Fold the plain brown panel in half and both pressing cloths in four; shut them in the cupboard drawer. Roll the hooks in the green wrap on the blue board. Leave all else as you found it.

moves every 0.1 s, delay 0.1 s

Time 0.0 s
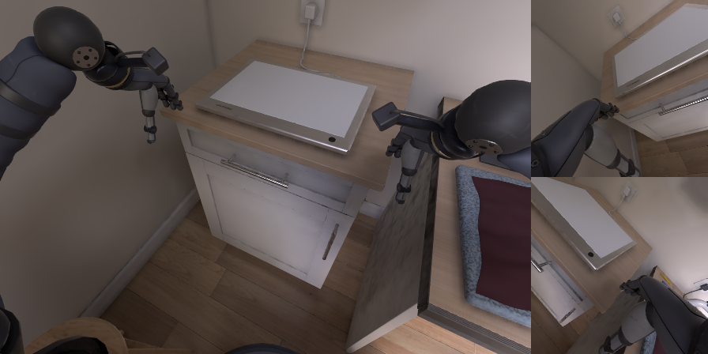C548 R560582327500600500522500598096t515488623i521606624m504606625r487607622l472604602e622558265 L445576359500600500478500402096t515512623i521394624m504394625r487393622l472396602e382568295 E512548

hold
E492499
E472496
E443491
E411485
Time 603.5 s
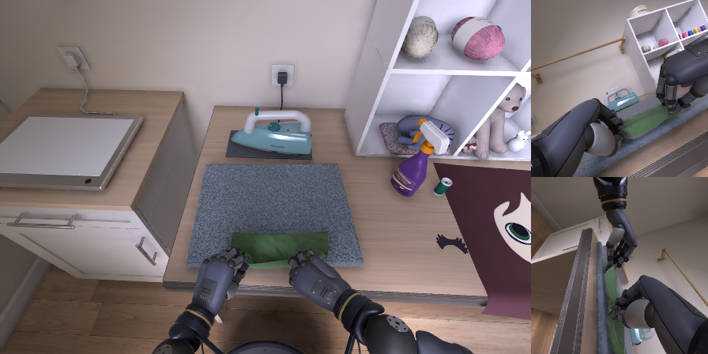C550 R518639299493573568413462532000t515541625i521553626m504551627r488547622l473549610e615603226 L486639301542570558491567426000t516455622i521444625m504446624r488448622l473446610e407614198 E500550

R500506494502501499500 L499506494506499499500
R500507493502501499500 L499509491506500500500
R500506494502501499500t502521492e497502491 L499508491506500499500t501491497e491497502
R500505496t502515494i500491496m501495496r500503500l499503500 L499505495505501499500t500495498i500506498m500501500r500499500l499499500e491498504
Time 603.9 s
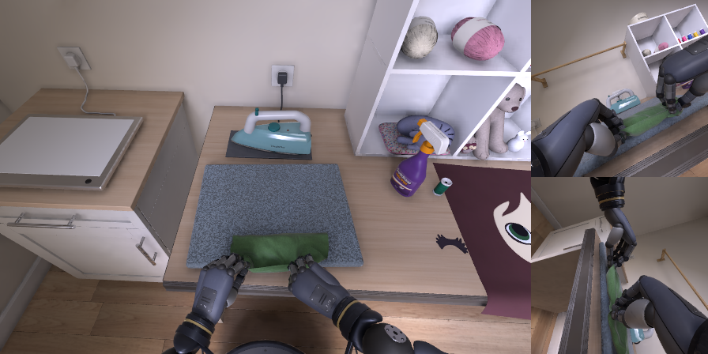C550 R518641297494572570413462532000t515541625i521553626m504551627r488547622l473549610e613604222 L486641299542565563491572431000t516455622i521444625m504446624r488448622l473446610e409613195 E500550

Rt501506497i500496498m500499497r500505500l500504500 L499503498t499505501i500500499m500496501r500493500l500495500e495499503
Rt500492499i500508499m500510499r500512500l499512500 Lt499513502i500494500m500493501r500489500l500490500e497500502
R501501500t500498499i500501499m500502499r500505500l500505500 L500501499i500495500r500492500l500495499
R500501499t500489500i500510500m500510500r500508499l499510500 L500501499t500514502i500491501m500491501r500491500l500491500
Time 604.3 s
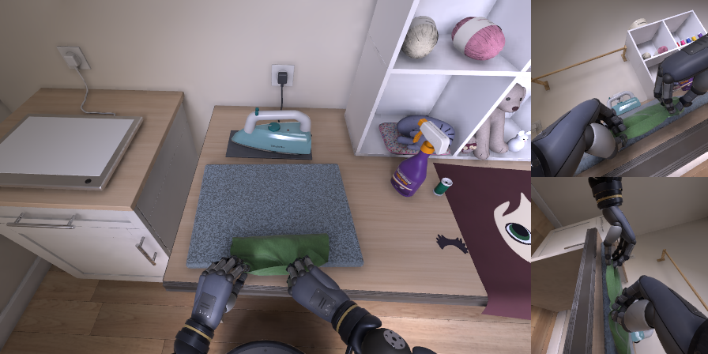C550 R518642296495571570413463532002t515539624i521556625m504556625r487555622l472557610e613604221 L485642298543563565491574434008t515463623i521441625m504441625r488440622l473440610e406613196 E500550

R499501499t500490500i500509500m500508500r500509500l501508500 L499502499t500508501l500492500
Rt500492500r500509500l500507500 Lt500504500m500496500
Ri500503500l500505500 Lt500501500
hold
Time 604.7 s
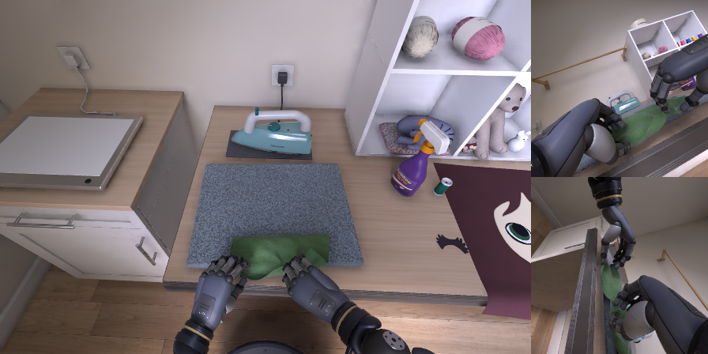C550 R518642296495571570413463532021t515529624i521565625m504565626r487565622l473565610e613604220 L485643297543563565492574434024t515473624i521434626m504434625r488433622l473431609e406613197 E500550

hold
R501495501498499500500t500498500i500502500m500502500r500502500l500502500 L499498497499500500500t500501500i500498500m500498500r500498500l500499500
R502490501495498500500t500497500i500503500m500503500r500503500l500503500 L498497493498500500500t500503500i500497500m500497500r500497500l500497500
R502487501493498500500 L498496492498500500500
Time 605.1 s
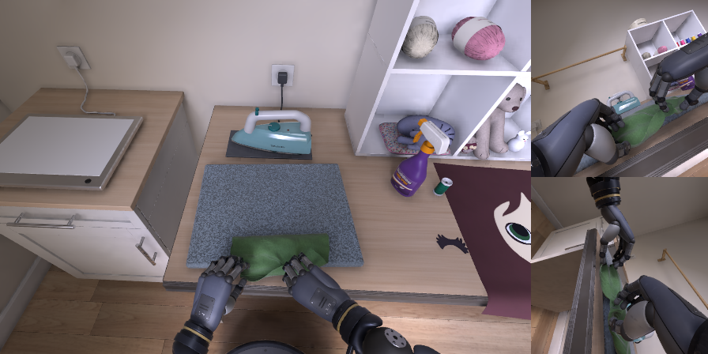C550 R518640296494573568413464532024t515527624i521567625m504567626r487567622l472569610e615603224 L485642296543564564491573433027t515474624i521432626m504432625r488432622l473430609e406612195 E500550

R502488501492497500500t500497500i500503500m500503500r500503500l500503500 L498496493497500500500t500503500i500497500m500497500r500497500l500497500
R504489505492497500500 L498494498495499501500
R506490510491498500500 L497489505495499500500i500499500m500499500e518498484
R507491512490499500500t500498500i500501500m500501500r500501500l500502500 L497487508494500500500t500501500i500499500m500499500r500499500l500499500e490501511
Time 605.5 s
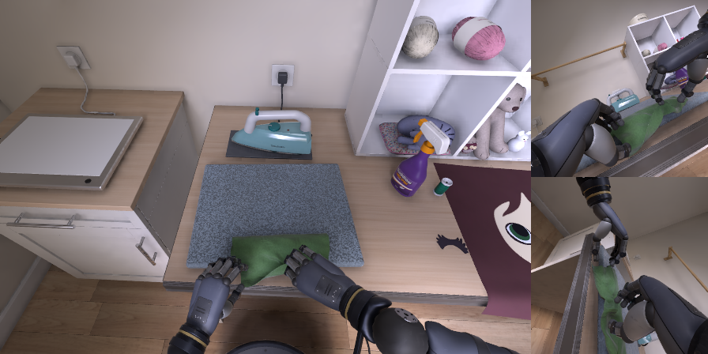C550 R519636297492580559411467533030t515524624i521570625m504570626r487570622l472572610e619599231 L484640294542567561492570429032t515477624i521429626m504429625r488429622l473427609e409610190 E500550

R507490515488498500500i500502500m500502500r500502500 L497488510492500501500t500502500i500499500l500499500e467503534
R508488518486497500500i500501500 L495489511489500502500m500499500r500499500l500499500e464503543
R510486520484497500500t500497500i500502500m500502500r500503500l500502500 L495487512488500502500t500502500i500498500m500498500r500498500l500498500
R511487520484497500500t500498500r500501500 L497485511487501502500
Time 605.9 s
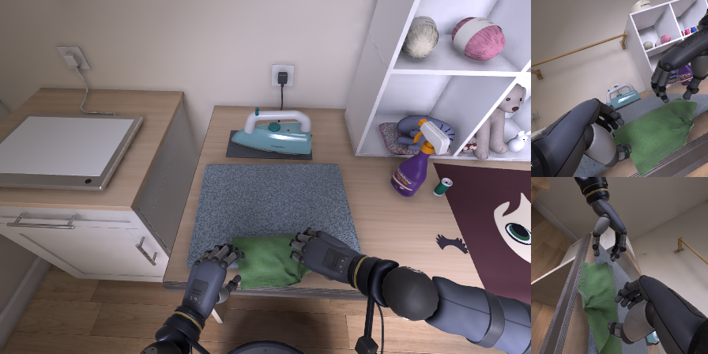C550 R523632303491590544410473535033t515523624i521571625m504571626r487572622l472573610e624591245 L483635298541575552491560421035t515478624i521428626m504428625r487428622l473426609e400611200 E500550

R511486520484497500500t500497500i500503500m500503500r500503500l500503500 L497485511487501501500t500502500i500498500m500498500r500498500l500497500
R510486519484498500500r500502500 L496485511488500501500t500502500
R506489514488498500500 L497490508492500501500m500499500
hold
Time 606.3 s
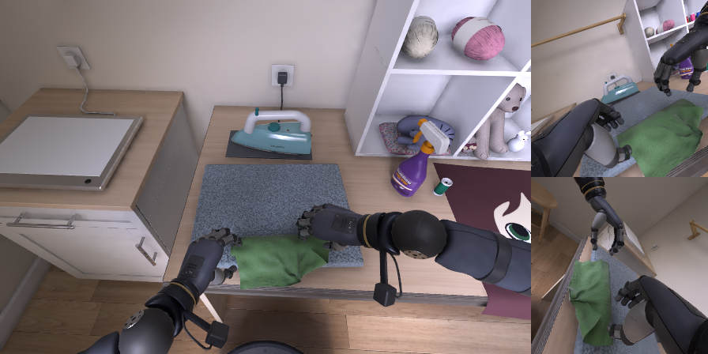C550 R527627311490597522409482537039t515520624i521574625m504574626r487575622l472576610e626579257 L481629303539584538489545412039t515480624i521426626m504426625r487426622l473423609e391611218 E500550

L500499500499500500500
hold
hold
hold
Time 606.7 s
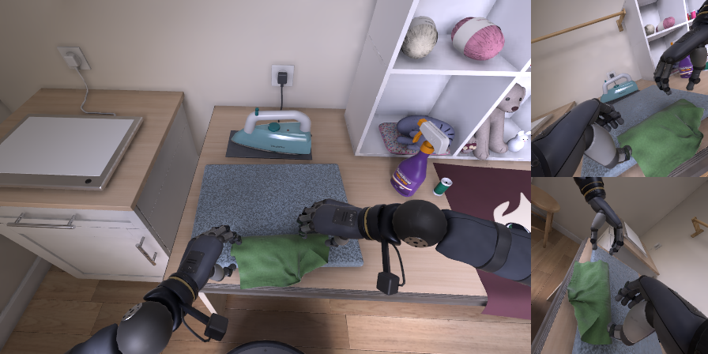C550 R527626312489597520409483537039t515520624i521574625m504575626r487575622l472577610e626578260 L481629303539584537489544411040t515480624i521426626m504426625r487426622l473423609e391611222 E500550

L500500500
R502500500499499502500
R506501501498494506500
R511502504497489509500
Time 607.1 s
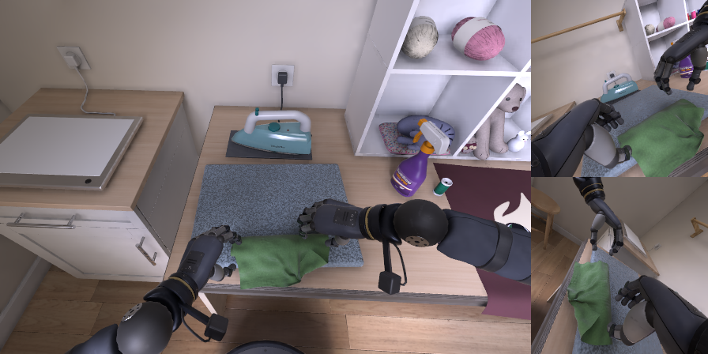C550 R528626312487597518408481535039t515520624i521574625m504575626r487575622l472577610e627578259 L481629303539584537489544411040t515480624i521426626m504426625r487426622l473423609e391611221 E500550

R514502506497488511500e506489493
R514501507497488512500e503499492
R513502506497488512500
R512501505497488512500
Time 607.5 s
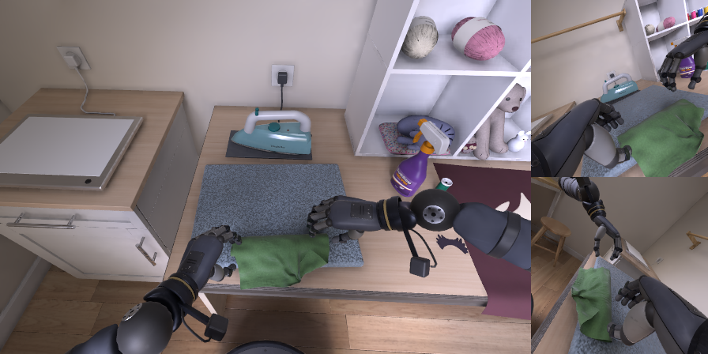C550 R533627314469595510408468520039t515520624i521574625m504575626r487575622l472577610e629573256 L481629303539584537489544411040t515480624i521426626m504426625r487426622l473423609e391611221 E500550

R511501505497487512500
R510502504497487512500
R508505501497489512500
R506507499497491512500
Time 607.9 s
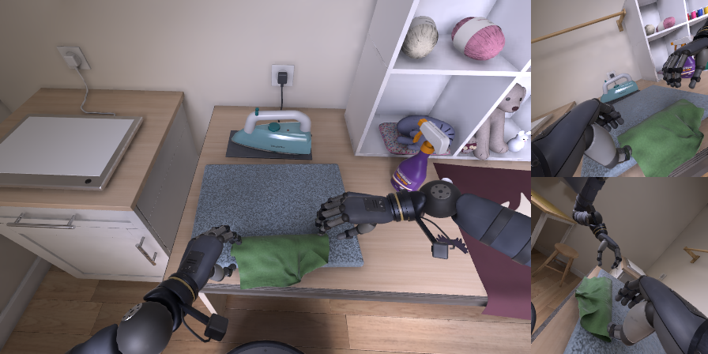C550 R537628315452588499412452505039t515520624i521574625m504575626r487575622l472577610e627579256 L481629303539584537489544411040t515480624i521426626m504426625r487426622l473423609e391611221 E500550

R505507498497491512500
R505507497498491512500
R505508498498491511500
R505509498497491511500
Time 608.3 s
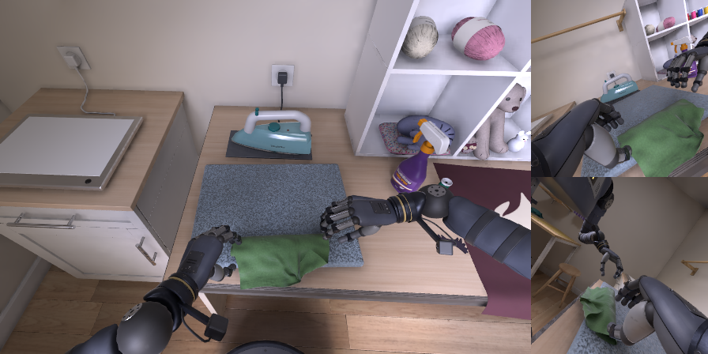C550 R539630314438577489422437496039t515520624i521574625m504575626r487575622l472577610e623586257 L481629303539584537489544411040t515480624i521426626m504426625r487426622l473423609e391611221 E500550

R505508498498491511500
R505508498498491511500
R505508498497491511500
R504507498498492510500
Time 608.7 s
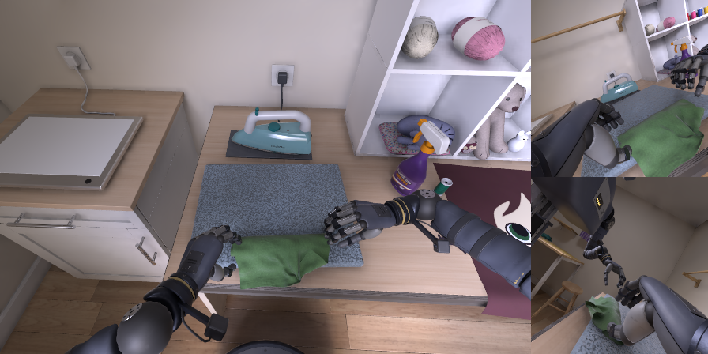C550 R541633313428565478435425489039t515520624i521574625m504575626r487575622l472577610e617593261 L481629303539584537489544411040t515480624i521426626m504426625r487426622l473423609e391611221 E500550

R502505499499495506500
hold
hold
R500501510502504500500
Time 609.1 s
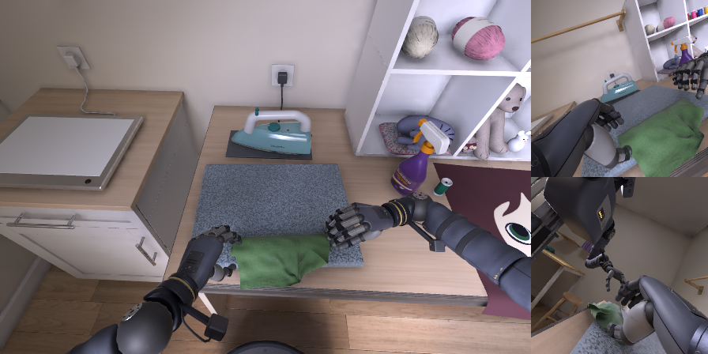C550 R542635312424559472442420487039t515520624i521574625m504575626r487575622l472577610e612597264 L481629303539584537489544411040t515480624i521426626m504426625r487426622l473423609e391611221 E500550

R500502520505509501500e495507498
R500502525506512502500e492511496
R500503524506512502500e491512495
R500502524506512502500e492510498
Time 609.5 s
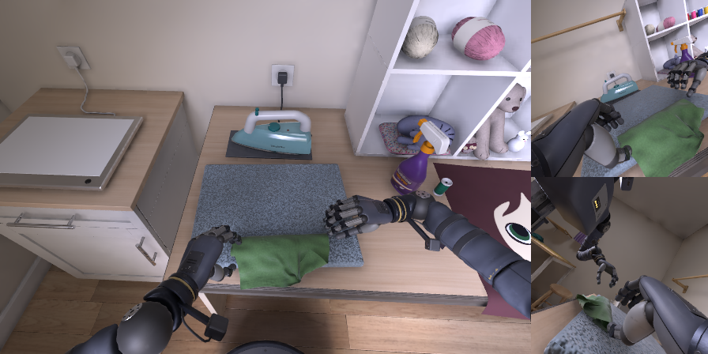C550 R541636322420559488442419489039t515520624i521574625m504575626r487575622l472577610e609601263 L481629303539584537489544411040t515480624i521426626m504426625r487426622l473423609e391611221 E500550

R500502524506512502500
R500502524506511502500
R500503523505510502500e488511499
R500502514503507501500e490510498
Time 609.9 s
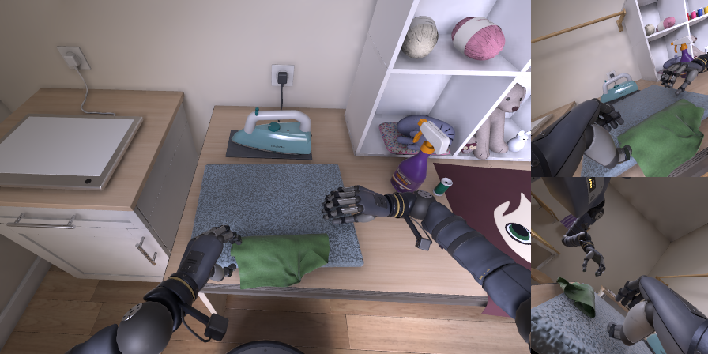C550 R541636332418557504443418491039t515520624i521574625m504575626r487575622l472577610e607603263 L481629303539584537489544411040t515480624i521426626m504426625r487426622l473423609e391611221 E500550

hold
R500499500
hold
R500499498m500499500
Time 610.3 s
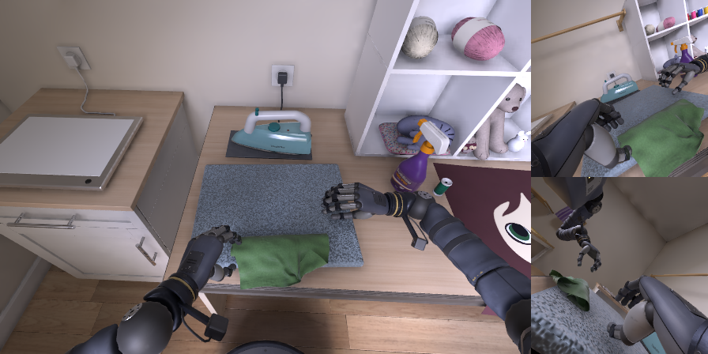C550 R541637334418556509443418493039t515520624i521574625m504575626r487575622l472577610e604606262 L481629303539584537489544411040t515480624i521426626m504426625r487426622l473423609e391611221 E500550

R499499487501498500500
R499499475501497499500i500499500r500499500
R499498469501496498500
R500497468501496497500t500501500l500499500
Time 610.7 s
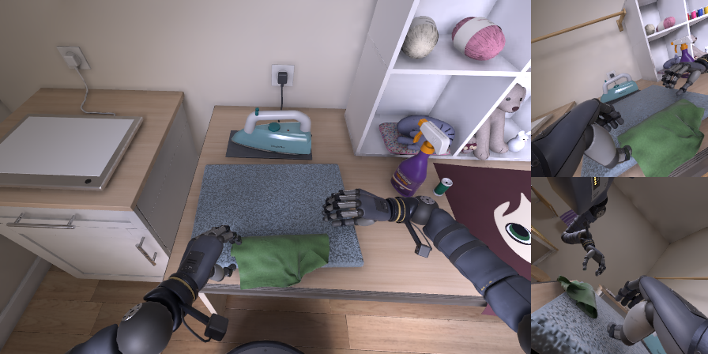C550 R541636327418557507442419490039t515520624i521574625m504574626r487575622l472577610e607606258 L481629303539584537489544411040t515480624i521426626m504426625r487426622l473423609e391611221 E500550

R499498469501496498500e516491480
R498499470501496498500t501500500m500499500r500499500l500498500
R495500476501496498500t501504500i500498500m500498500
R491501483501496498500t500502500r500498500
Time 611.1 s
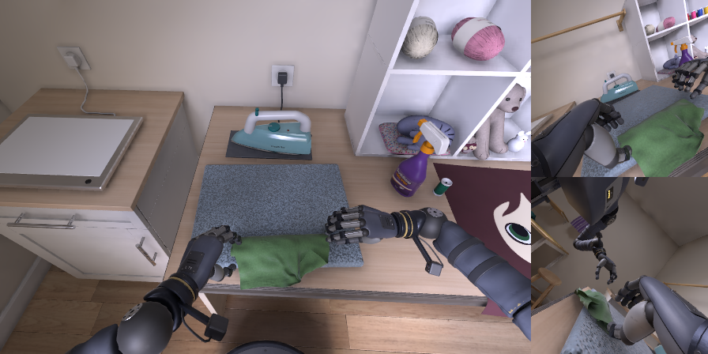C550 R540636314420560504440421485038t515520624i521573625m504573626r487574622l473575610e613603249 L481629303539584537489544411040t515480624i521426626m504426625r487426622l473423609e391611221 E500550

R489502487501496498500t500505499i500498499m500498499l500499500
R489503488501496498500t500501500i500498500m500498500r500497500l500498500
R488503491501497499500t500504500m500498500r500498500
R486502494t500501500m500498500r500498500l500498500
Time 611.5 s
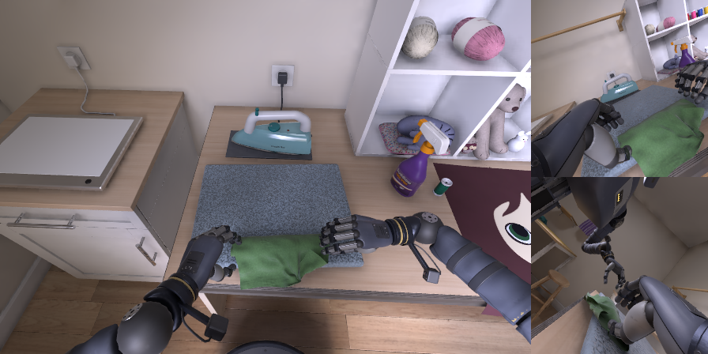C550 R536637308422563500438424481031t515524624i521570625m504571625r487571622l473574610e614602247 L481629303539584537489544411040t515480624i521426626m504426625r487426622l473423609e391611221 E500550

R485502496500499501500t500502500i500499500l500498500
R486502497500499501500t500507498i500496499m500497499r500498500l500497500
R486502497501499500500t500501500i500499500m500499500r500498500
R486501497501499500500t500505499i500497500m500498500r500495500l500495500
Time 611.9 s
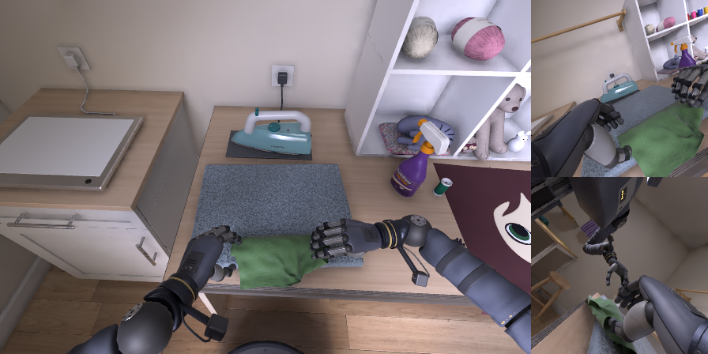C550 R530638307422562499439423479024t515529623i521568625m504568625r487569622l473571610e612605247 L481629303539584537489544411040t515480624i521426626m504426625r487426622l473423609e391611221 E500550

R491501498t500497501i500500501r500499500l500499500
R497500499t500502500i500499500r500496500l500496500
Rt500497501r500502500l500502500e503498502
Rm500501500
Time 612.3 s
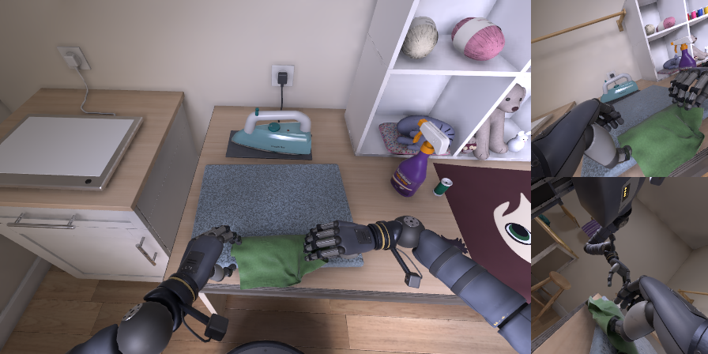C550 R527638306422562499440423478022t515529624i521567625m504567625r487565622l473567610e610606248 L481629303539584537489544411040t515480624i521426626m504426625r487426622l473423609e391611221 E500550

hold
hold
hold
hold
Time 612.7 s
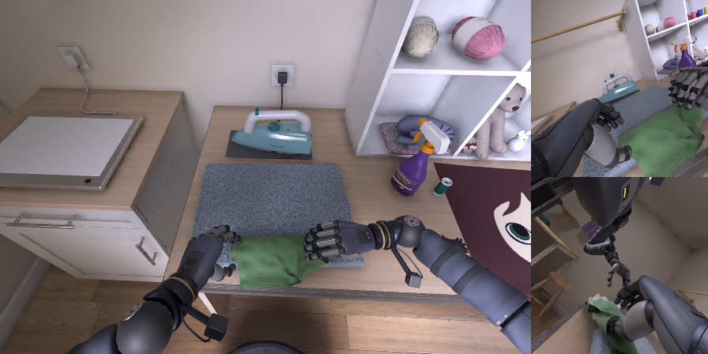C550 R527638306422562499440423478025t515527624i521567625m504568625r487568622l473570610e611605248 L481628303539584537489544411040t515480624i521426626m504426625r487426622l473423609e391611221 E500550

R500499495
R499498490501501500500
R499498488502502500500
R500499487502502501500
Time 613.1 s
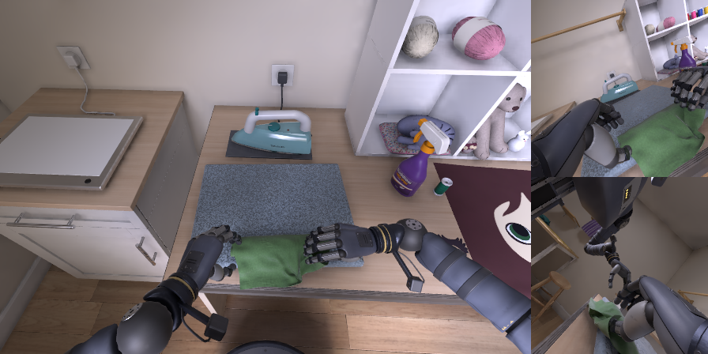C550 R527637303422562501439424478025t515527624i521567625m504568625r487568622l473570610e612605246 L481629303539584537489544411040t515480624i521426626m504426625r487426622l473423609e391611221 E500550

R501500488502503501500
R502501489502504501500
R502502489502504501500
R502502489502504501500
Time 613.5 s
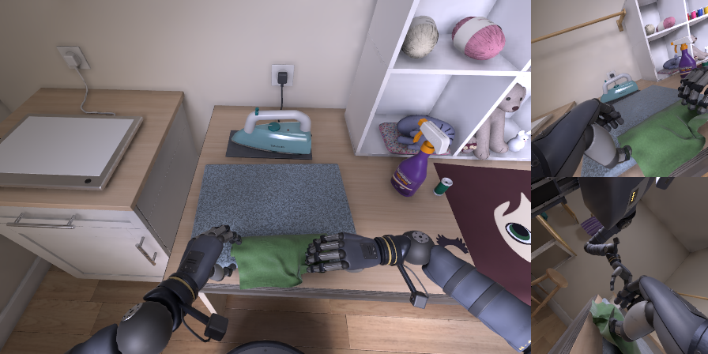C550 R527637299421561506439423479025t515527624i521567625m504568625r487568622l473570610e615604240 L481629303539584537489544411040t515480624i521426626m504426625r487426622l473423609e391611221 E500550

R502502489502505501500
R502502489502505501500
R503503489502504501500
R504504489502504500500
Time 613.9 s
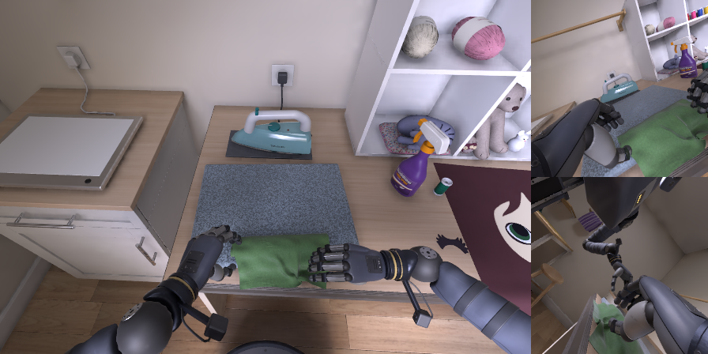C550 R528638294421560514439423481025t515527624i521567625m504568625r487568622l473570610e616602233 L481628303539584537489544411040t515480624i521426626m504426625r487426622l473423609e391611221 E500550

R504505489502504500500e505493486
R504504489502504501500
R504504489502504501500
R504504490502504501500
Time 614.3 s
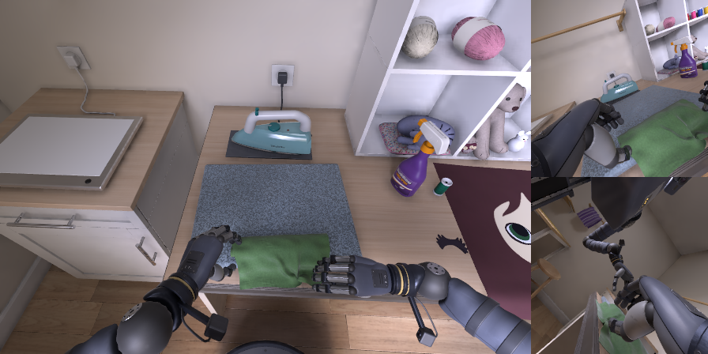C550 R530640290421559520438423482025t515527624i521567625m504568625r487568622l473570610e618600226 L481629303539584537489544411040t515480624i521426626m504426625r487426622l473423609e391611221 E500550

R503502494
hold
hold
R504495505498501497500t500499500i500501500 L508502501497498503500t500499500i500501500r500501500l500501500
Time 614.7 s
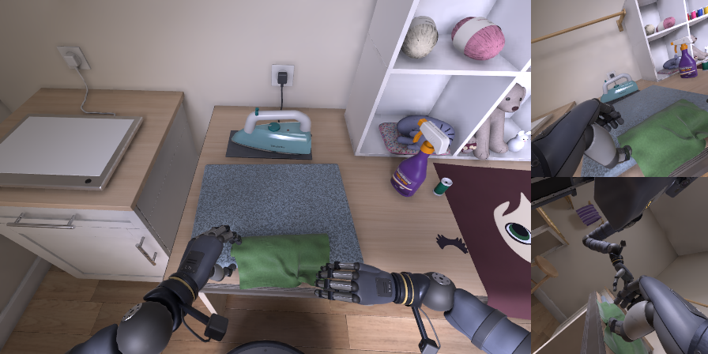C550 R531641288422558523438423483025t515527624i521567625m504568625r487568622l473570610e618599222 L481629303539584537489544411040t515480624i521426626m504426625r487426622l473423609e391611221 E500550

R509489510496503494500m500501500r500501500l500501500 L516504500494496505500r500502500l500503500
R513487513495503493500t500499500i500501500 L521504500492495506500t501494499i500503499m500501499
R513487513495503494500t500498500i500501500r500501500 L521505501492495506500t500497500i500503500m500503500r500502500
R512487513495504494500 L520504501492496506500t500497500i500502500m500501500l499502500
